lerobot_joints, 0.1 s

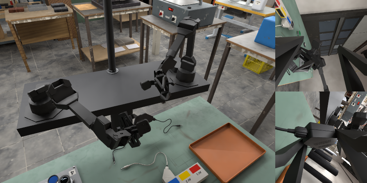R joints 30 56 44 66 96 -53, 437 -38 89, -60 70 -38, -68 -19 71, 50. L joints 62 11 123 -134 61 39, 401 97 196, 91 -39 10, -22 -27 94, 64. Camera 965 -256 718, -73 29 -62, 35 94 2
{"right_j1.pos": 30.1, "right_j2.pos": 55.9, "right_j3.pos": 44.2, "right_j4.pos": 66.1, "right_j5.pos": 95.7, "right_j6.pos": -53.2, "right_grip.pos": 76, "left_j1.pos": 62.2, "left_j2.pos": 10.9, "left_j3.pos": 123.0, "left_j4.pos": -134.2, "left_j5.pos": 60.9, "left_j6.pos": 39.2, "left_grip.pos": 97}

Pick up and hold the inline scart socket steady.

{"right_j1.pos": 32.2, "right_j2.pos": 55.0, "right_j3.pos": 43.9, "right_j4.pos": 60.7, "right_j5.pos": 90.7, "right_j6.pos": -56.2, "right_grip.pos": 60, "left_j1.pos": 61.4, "left_j2.pos": 9.5, "left_j3.pos": 124.5, "left_j4.pos": -135.2, "left_j5.pos": 60.2, "left_j6.pos": 39.5, "left_grip.pos": 97}
